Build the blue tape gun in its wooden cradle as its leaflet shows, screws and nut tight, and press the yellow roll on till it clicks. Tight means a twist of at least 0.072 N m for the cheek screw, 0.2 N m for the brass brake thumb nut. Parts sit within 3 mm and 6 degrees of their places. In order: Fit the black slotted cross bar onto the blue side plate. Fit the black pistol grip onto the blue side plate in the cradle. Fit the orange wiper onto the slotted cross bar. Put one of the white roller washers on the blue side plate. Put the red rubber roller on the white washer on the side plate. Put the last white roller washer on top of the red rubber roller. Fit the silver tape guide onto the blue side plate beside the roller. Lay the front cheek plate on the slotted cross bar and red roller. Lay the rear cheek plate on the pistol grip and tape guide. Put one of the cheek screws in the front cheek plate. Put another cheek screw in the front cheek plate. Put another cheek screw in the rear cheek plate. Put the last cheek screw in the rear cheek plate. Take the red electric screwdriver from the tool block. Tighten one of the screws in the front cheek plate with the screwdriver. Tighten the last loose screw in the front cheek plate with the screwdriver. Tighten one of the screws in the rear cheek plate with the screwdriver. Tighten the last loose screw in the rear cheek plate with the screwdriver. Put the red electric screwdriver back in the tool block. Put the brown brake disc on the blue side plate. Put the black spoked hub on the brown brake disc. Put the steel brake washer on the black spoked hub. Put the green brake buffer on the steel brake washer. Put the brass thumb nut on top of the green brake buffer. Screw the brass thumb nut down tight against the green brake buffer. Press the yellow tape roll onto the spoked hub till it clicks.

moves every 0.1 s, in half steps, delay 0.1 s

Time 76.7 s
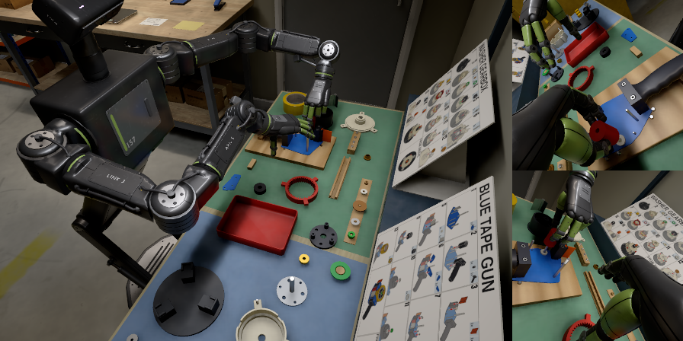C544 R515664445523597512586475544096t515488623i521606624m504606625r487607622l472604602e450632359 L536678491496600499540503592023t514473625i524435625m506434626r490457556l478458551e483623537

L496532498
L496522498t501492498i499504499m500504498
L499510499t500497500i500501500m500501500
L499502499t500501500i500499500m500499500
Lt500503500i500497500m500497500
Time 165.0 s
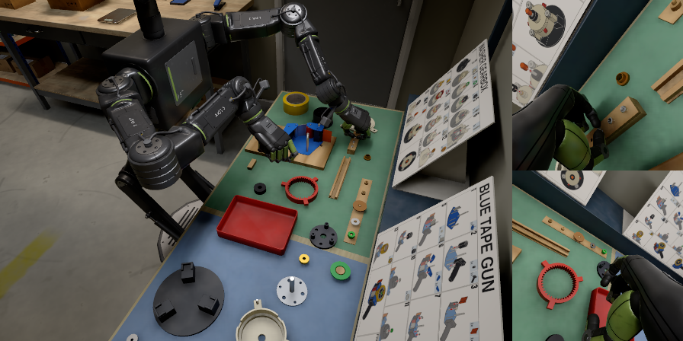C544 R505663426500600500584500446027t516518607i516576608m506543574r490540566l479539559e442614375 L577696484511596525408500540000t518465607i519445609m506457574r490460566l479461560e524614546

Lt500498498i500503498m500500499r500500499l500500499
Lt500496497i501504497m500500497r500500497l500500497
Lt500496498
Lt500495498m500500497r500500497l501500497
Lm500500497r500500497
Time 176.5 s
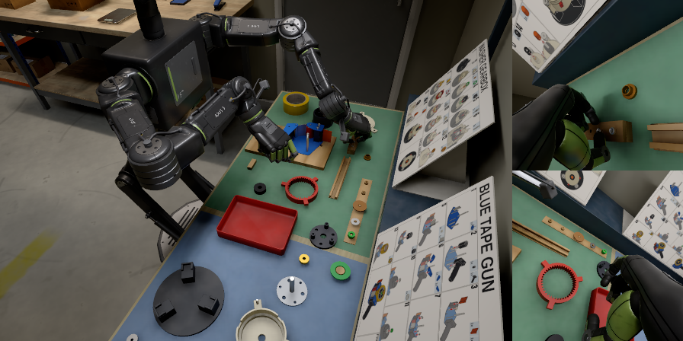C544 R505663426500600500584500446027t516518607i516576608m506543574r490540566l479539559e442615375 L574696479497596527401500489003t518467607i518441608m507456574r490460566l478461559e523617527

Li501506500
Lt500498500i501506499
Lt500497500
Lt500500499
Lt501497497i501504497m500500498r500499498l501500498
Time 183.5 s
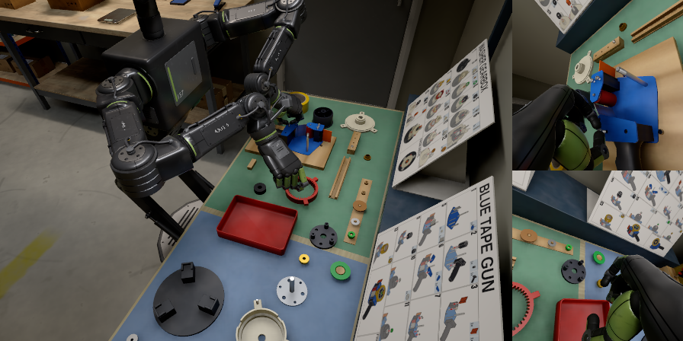C544 R511663402500600500568501426027t516518607i516576608m506543574r490540566l479539559e434615371 L518681490497596527401500489000t518466607i519447609m507456565r490459558l478459552e522601536

L499504501
hold
L498500504
hold
hold
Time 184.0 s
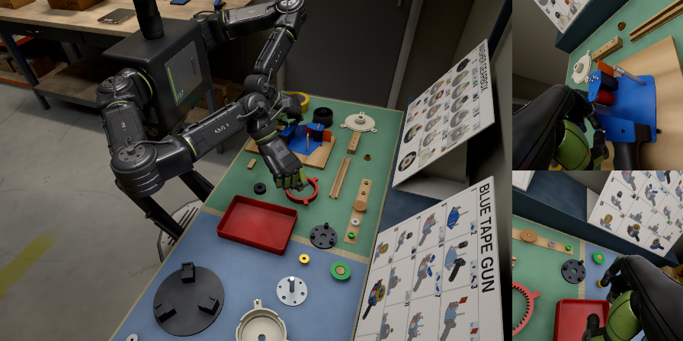C544 R511664402500600500568501426027t516518607i516576608m506543574r490540566l479539559e434615371 L518682490497596527401500489000t518466607i519447609m507456565r490459558l478459552e522602536

L499498501
hold
L499500501
hold
L499502501
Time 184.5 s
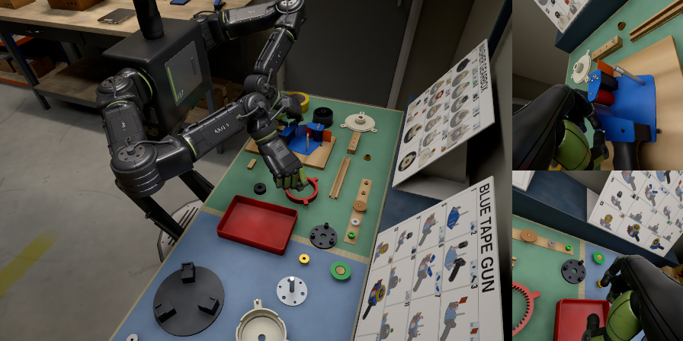C544 R511664402500600500568501426027t516518607i516576608m506543574r490540566l479539559e434615371 L518683489497596527401500489000t518466607i519447609m507456565r490459558l478459552e522602536

hold
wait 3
Lt500498499i501503498
Lt500501500i500501500
Lt500502500i500498500
Lt500505500i499496500
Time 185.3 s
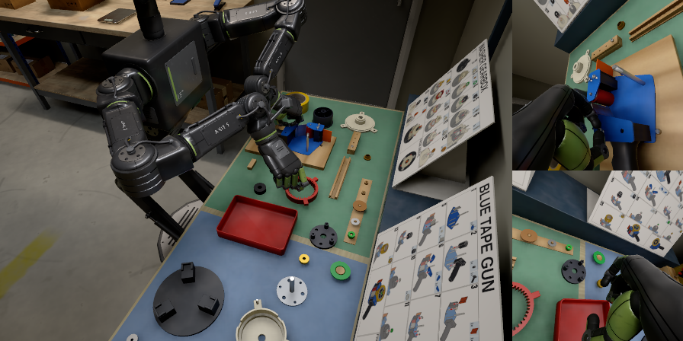C544 R511663402500600500568501426027t516518607i516576608m506543574r490540566l479539559e434615371 L518683489497596527401500489000t518465606i519446609m507456565r490459558l478459552e522602536

Lt500508500i499488499m500500502r500500502l500500502
Lt500503500i499491499m500499504l501502503
Lm500500506r500501506l500501502
Lm500500506l501502503
L500490503m499501505r500501504l501502503
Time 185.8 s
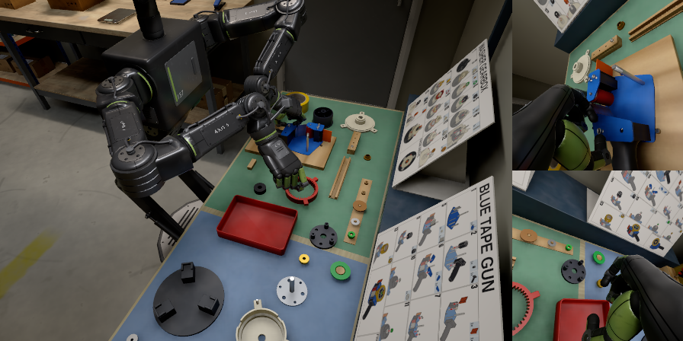C544 R511663402500600500567501426027t516518607i516576608m506543574r490540566l479539559e434615371 L518683489497596527401500489010t518471607i518436608m507456570r490460562l478460555e522602536

L500476503r500500502e497480505
L499466501r500500502l500500502
L497462503
L498470504
L499484501l500499501
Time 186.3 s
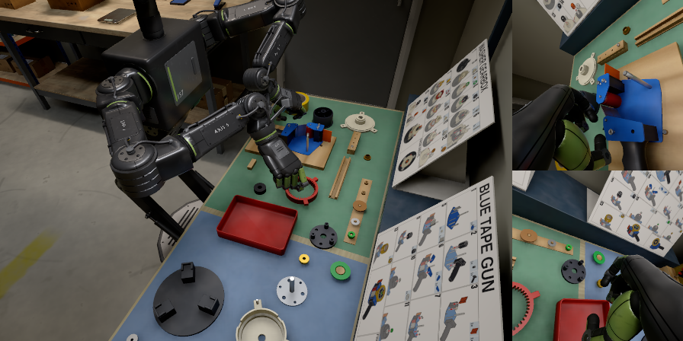C544 R511663402500600500568501426027t516518607i516576608m506543574r490540566l479539559e434615371 L518675490497596527401500489010t518470606i518435608m506457574r490460566l479461559e521597537

hold
hold
hold
L516488497500502500500t500501500
L535480491500504500500
L559484482500508500500
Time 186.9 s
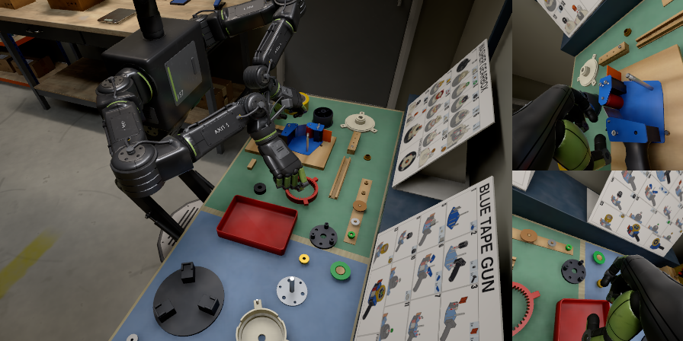C544 R511664402500600500568501426027t516518607i516576608m506543574r490540566l479539559e434615371 L520674489497596527401500490010t518471606i518435608m506457574r490460566l479461560e521597538

L577492475500510500500e501498510
L590498471500512500500e501502504
L595498469499512499500e502508496
L595498469499512499500e503512495
L595498469499514499500e504516486
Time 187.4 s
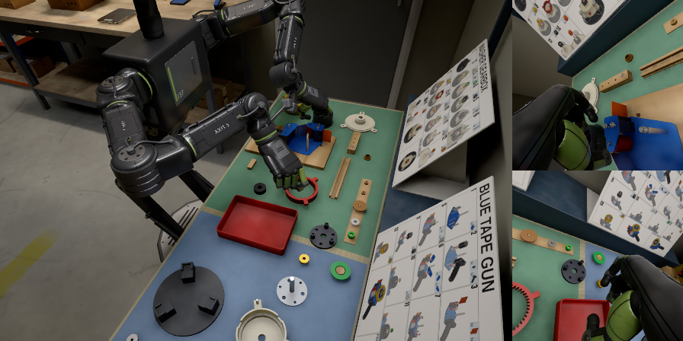C544 R511664402500600500568501426027t516518607i516576608m506543574r490540566l479539559e434615371 L541672482499596528400500499010t518471606i518435608m506457574r490460566l479461560e521596539

L595500469499514499500e503518479
L593504469499514499500e503524473
L581520474499512499500e504536472
L565538477499512499500e503538470
L539554487499510499500
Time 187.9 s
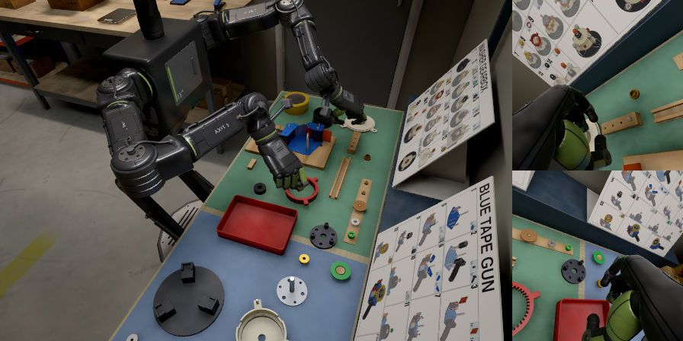C544 R511663402500600500568501426027t516518607i516576608m506543574r490540566l479539559e434615371 L567674474502596528401499510010t518471606i518435608m506457574r490460566l479461560e522602534

L516556494
L501552499499502499500
L497540500
L497522503
hold
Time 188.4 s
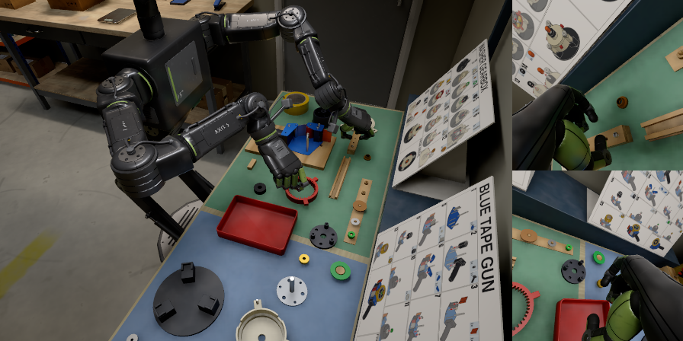C544 R511663402500600500568501426027t516518607i516576608m506543574r490540566l479539559e434615371 L572688472504596527401500515010t518471606i518435608m506457574r490460566l479461560e523611530

hold
hold
L496516504
L493534507
L495536507
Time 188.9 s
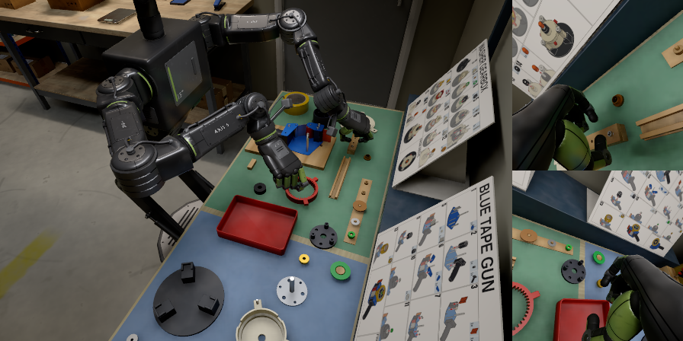C544 R511663402500600500567501426027t516518607i516576608m506543574r490540566l479539559e434615371 L572692472504596527401500515010t518471606i518435608m506457574r490460566l479461560e523613530

L498524504
L497512503
hold
hold
hold
hold
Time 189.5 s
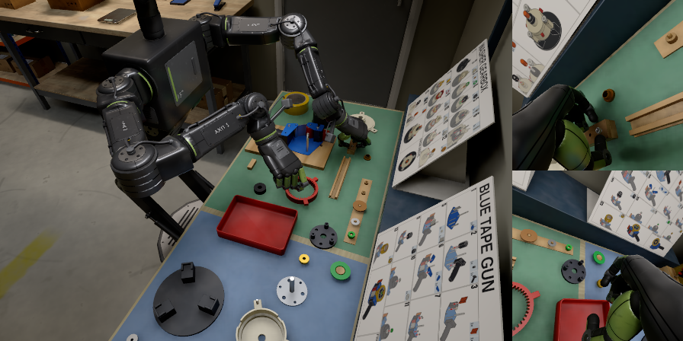C544 R511663402500600500568501426027t516518607i516576608m506543574r490540566l479539559e434615371 L571697473504596527401500515010t518471606i518435608m506457574r490460566l479461560e523616529

L501496501t500495500i501506500
hold
Li501506500
Lt500498500i500506500
Li500506500
Lt500498500i501506499
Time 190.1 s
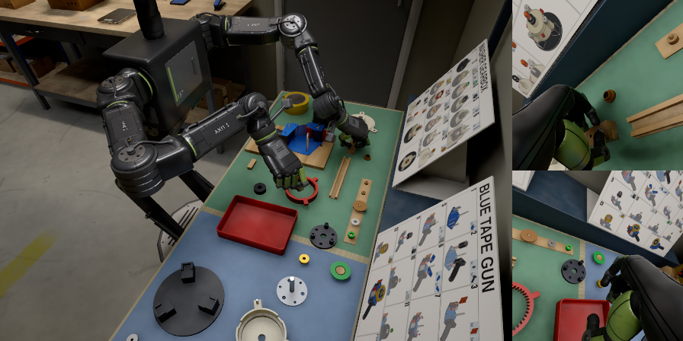C544 R511664402500600500568501426027t516518607i516576608m506543574r490540566l479539559e434615371 L572696472504596527401500515002t518466607i519443609m506457574r490460566l479461560e523616529

Lt500497500i501505499
Lt500499500i500501500
Lt500499498i500503498r500500499
Lt501497497i501505497m500500497r500500497l500500497
Li501504497l501500497
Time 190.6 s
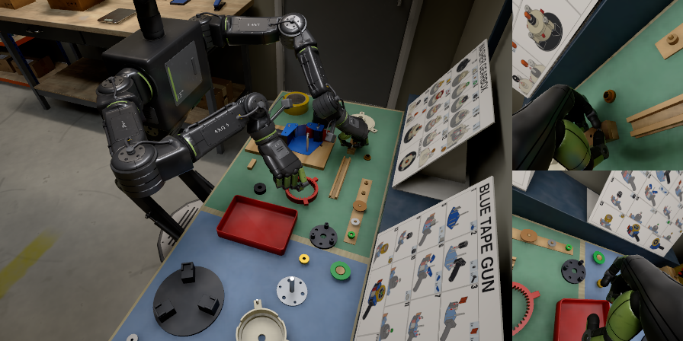C544 R511663402500600500568501426027t516518607i516576608m506543574r490540566l479539559e434615371 L572696472504596527401500515000t517465607i519447609m506457574r490460566l479461560e523616529

Lt500495498i501505497m500500497r500500497
Lm500500497r500500497l501499498
Lm500500497r500500497l500500498
Lm500500497r500500497l500500498
L499496501m500500497l500500498
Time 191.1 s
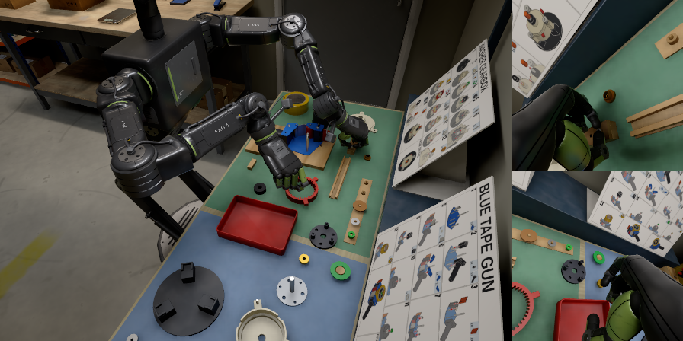C544 R511663402500600500568501426027t516518607i516576608m506543574r490540566l479539559e434615371 L572696472504596527401500515000t517466607i519447608m506456569r490460561l479460555e523616529

L499486501
L499476501m500499498r500499498l500499498e499482499
L498466504
L497462503
L498472504r499498499
